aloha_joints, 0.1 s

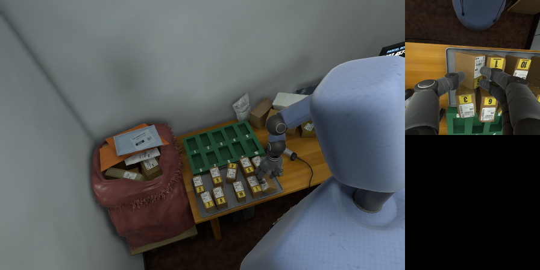R joints 70 52 -106 128 -66 -28 84, 480 -226 864, 2 8 -100, 24 97 8, 30, tips 0 -27 176, 15 25 178, -15 26 178. Torso joints 879. Base. Camera 11 277 2034, 59 -24 -77, -50 -86 -11
[1.227, 0.915, -1.847, 2.225, -1.151, -0.496, 1.459, 0.20, 0.000, -0.027, 0.176, 0.015, 0.025, 0.178, -0.015, 0.026, 0.178, 0.879, 0.000, 0.000, 0.000]

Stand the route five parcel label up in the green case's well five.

[1.209, 0.916, -1.848, 2.213, -1.130, -0.511, 1.437, 0.16, 0.000, -0.024, 0.176, 0.015, 0.022, 0.177, -0.015, 0.023, 0.177, 0.879, 0.000, 0.000, 0.000]
